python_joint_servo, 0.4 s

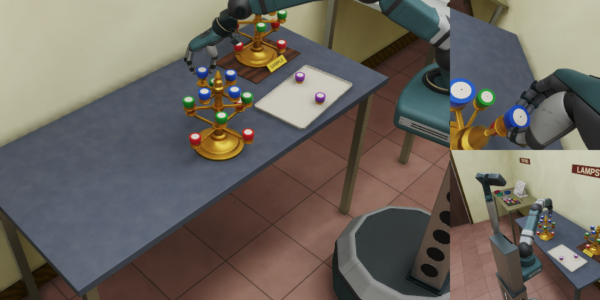R joints -32 48 60 35 0, 680 404 270, 0 0 -100, 85 53 0, 30, tips 15 24 124, 24 70 125, 7 68 125. Torso joints 631. Base. Camera -246 1562 1240, 44 -61 -66, -81 -59 0
arm.servo_j([-0.556, 0.839, 1.048, 0.608, 0.002])
arm.gripper.move(0.030)
arm.move_thumb(0.015, 0.024, 0.124)
arm.move_index(0.024, 0.070, 0.125)
arm.move_middle(0.007, 0.068, 0.125)
torso.move(0.631)
base.move(0.000, 0.000, 0.000)

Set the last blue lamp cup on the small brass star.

arm.servo_j([-0.558, 0.859, 1.065, 0.570, 0.003])
arm.gripper.move(0.015)
arm.move_thumb(0.017, 0.043, 0.119)
arm.move_index(0.023, 0.061, 0.123)
arm.move_middle(0.006, 0.060, 0.122)
